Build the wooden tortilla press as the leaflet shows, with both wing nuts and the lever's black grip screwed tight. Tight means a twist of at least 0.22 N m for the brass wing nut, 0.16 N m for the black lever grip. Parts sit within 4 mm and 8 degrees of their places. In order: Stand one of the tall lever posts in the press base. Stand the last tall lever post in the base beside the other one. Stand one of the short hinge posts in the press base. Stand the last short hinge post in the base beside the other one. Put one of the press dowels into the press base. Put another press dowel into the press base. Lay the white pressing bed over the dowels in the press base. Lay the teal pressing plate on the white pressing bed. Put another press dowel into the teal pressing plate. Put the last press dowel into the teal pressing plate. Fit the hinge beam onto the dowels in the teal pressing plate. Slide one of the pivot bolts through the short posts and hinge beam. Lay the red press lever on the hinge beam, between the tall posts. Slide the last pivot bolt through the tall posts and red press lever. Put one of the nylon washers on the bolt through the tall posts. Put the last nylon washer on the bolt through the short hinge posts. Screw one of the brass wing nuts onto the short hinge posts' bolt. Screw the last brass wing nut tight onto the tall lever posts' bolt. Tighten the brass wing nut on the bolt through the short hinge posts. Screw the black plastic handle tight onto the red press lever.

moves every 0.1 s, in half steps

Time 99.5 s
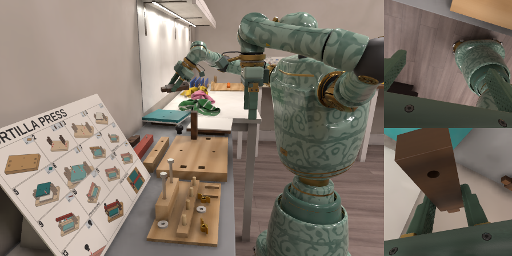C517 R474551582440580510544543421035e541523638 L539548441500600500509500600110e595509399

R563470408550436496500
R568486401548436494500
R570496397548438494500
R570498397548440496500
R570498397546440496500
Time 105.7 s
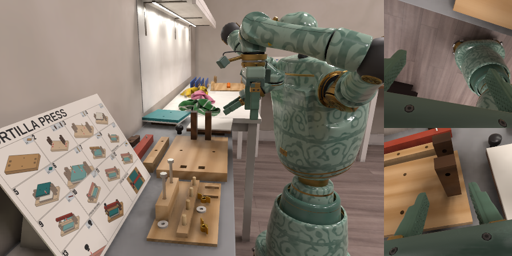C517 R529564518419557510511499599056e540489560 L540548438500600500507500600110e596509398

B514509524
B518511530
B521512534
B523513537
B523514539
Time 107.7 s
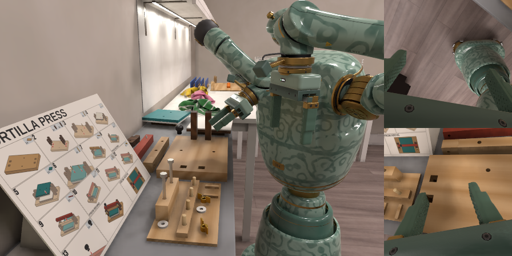C517 R513565471423563487484501599056e512490515 L551548394500600500478500598110e617509371

R413522563499506472500
R404524572498508468500
R402524574498508466467e434558667
R403524576500508466500
R402524574500510468500
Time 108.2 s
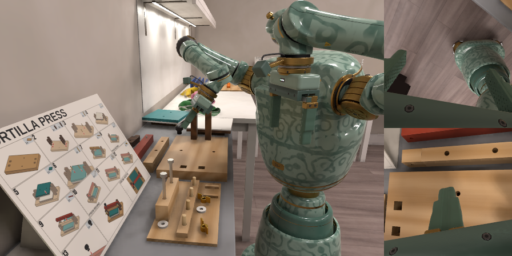C517 R490572488443581490491506599000e493502555 L551548394500600500478500598110e617510371

R402522574500510468500
R402522574502510468500
R402522574502510468500
R402522574502510468500
R404520574502510469500
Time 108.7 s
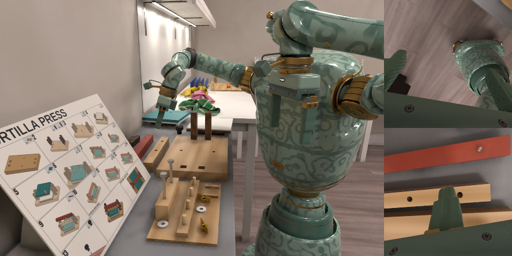C517 R462579510472596495503506600000e495515581 L551548394500600500478500598110e617509371

R404520574504512469500
R406520572504512469500
R410518568504510469500
R428514555505508475500
R452510536504504483500
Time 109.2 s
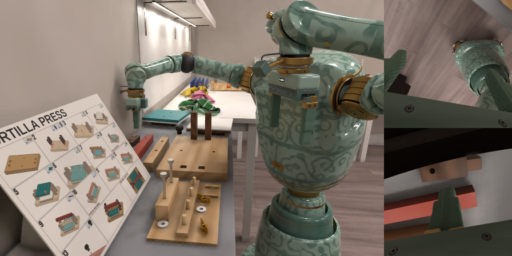C517 R440584527499600499513501599000e492519578 L551548394500600500478500598110e617509371

R478504517
hold
hold
hold
R500498500
R500498500500502500500
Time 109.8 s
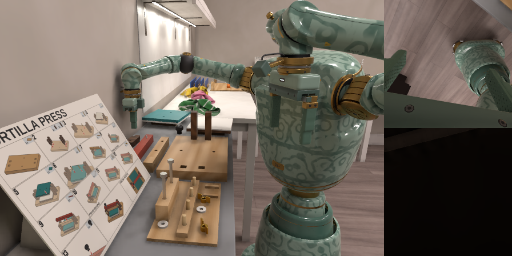C517 R438584528500600500513500599000e491520576 L551548394500600500478500598110e617509371

R500502500
R502512500
R502526500
R502538500
R500542500
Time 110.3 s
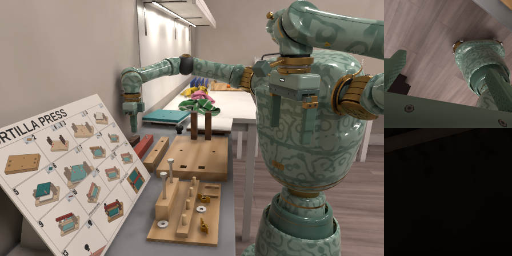C517 R438590528500600500514500599000e491522576 L551548394500600500478500598110e617509371

R500534502
R502524502
R502514500
R502506500
R500502500
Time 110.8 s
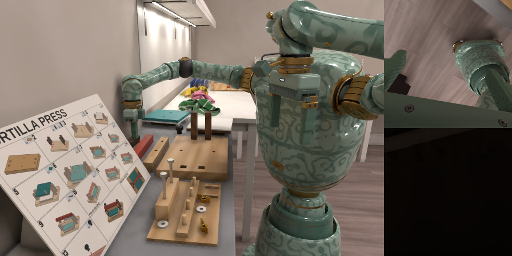C517 R438596528500600500514500599000e490525576 L551548394500600500478500598110e617509371

hold
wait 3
R502502504
R503502508
R506504513
R508504519
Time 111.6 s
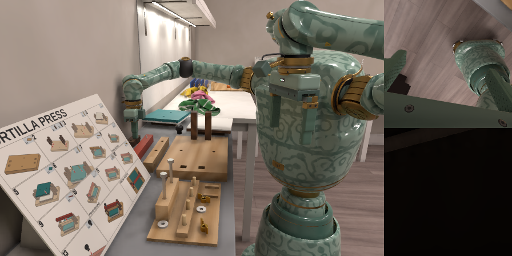C517 R438596529500600500514500599000e491525577 L551548394500600500478500598110e617509371

R509502523
R509502525
R511504525
R511504525502500500500
R511504527
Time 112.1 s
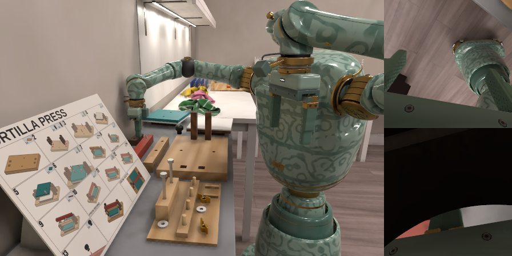C517 R441596534500600500514500599000e493525583 L551548394500600500478500598110e617509371

R511504527
R511504527
R511504525
R511504525
R509504527
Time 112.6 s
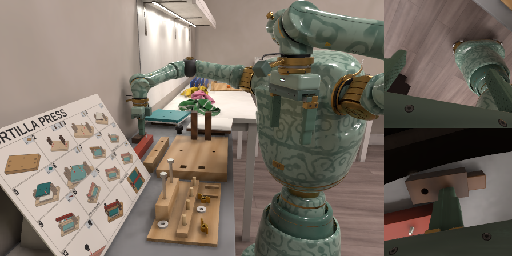C517 R443596541500600500514500599000e496526589 L551548394500600500478500598110e617509371

R509504527
R511504525
R511504525
R511504527
R511504525
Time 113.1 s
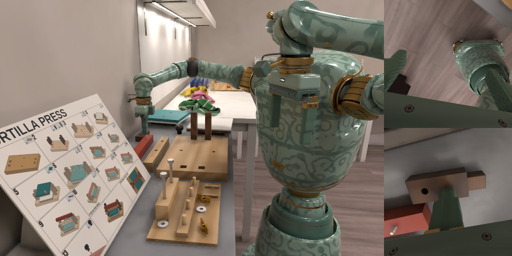C517 R446596547500600500513500599000e499527594 L551548394500600500478500598110e617509371

R511504525
R509504523
R508504519
R505504511
hold
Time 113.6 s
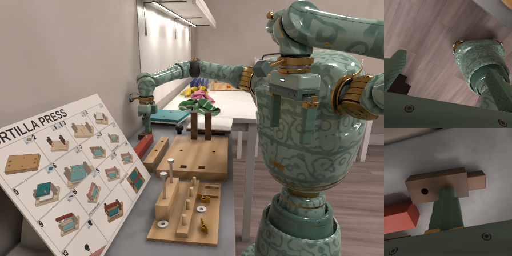C517 R448596551500600500513500599000e502527598 L551548394500600500478500598110e617509371

R500504504
hold
hold
R500494504
R500480504
R500456502
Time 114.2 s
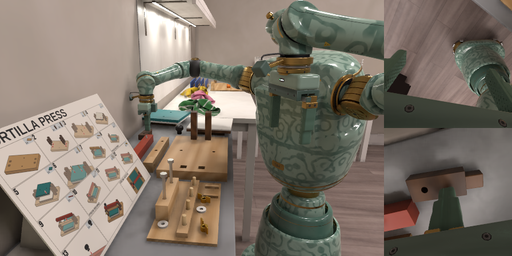C517 R448593552500600500514500599000e502527598 L551548394500600500478500598110e617509371

R502438500500502500540
R501434496502510500540
R499442492504522501540
R499462492508546503537
R499482494510566503500
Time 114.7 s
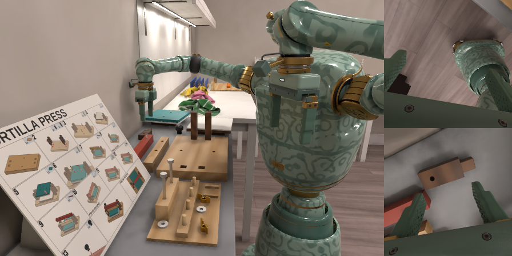C517 R448579550499600504537496593064e502522597 L551548394500600500478500598110e617509371

R500496496513578504500
R500500498513582506500
R500502498513584510500
R500502498514582512500
R500502496512582515500
